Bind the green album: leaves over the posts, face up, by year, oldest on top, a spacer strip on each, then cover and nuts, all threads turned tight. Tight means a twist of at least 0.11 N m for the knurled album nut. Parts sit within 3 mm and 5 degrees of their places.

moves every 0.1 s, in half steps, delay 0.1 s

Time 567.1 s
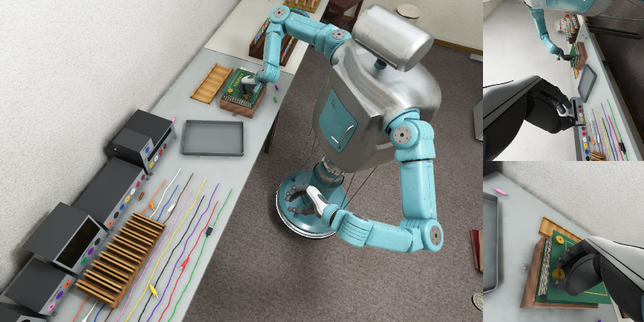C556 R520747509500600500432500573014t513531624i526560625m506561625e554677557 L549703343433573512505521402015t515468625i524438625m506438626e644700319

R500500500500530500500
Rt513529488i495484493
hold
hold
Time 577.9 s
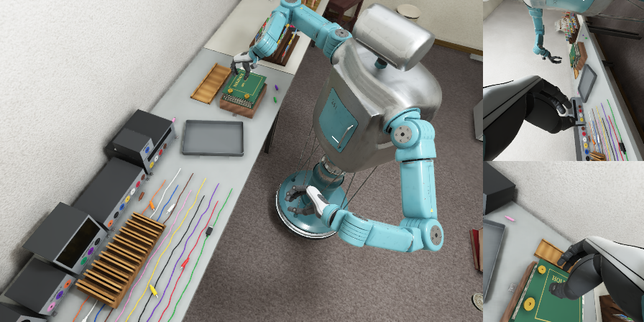C556 R510719512500600500419500558036t515521624i524572625m506572625e562668564 L549703343433573512505521402015t515468625i524438625m506438626e644700319

hold
hold
hold
hold
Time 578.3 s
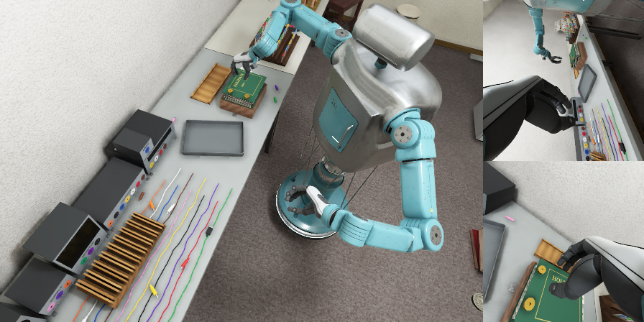C556 R510719512500600500419500558036t515521624i524572625m506572625e562668564 L549703343433573512505521402015t515468625i524438625m506438626e644700319

done
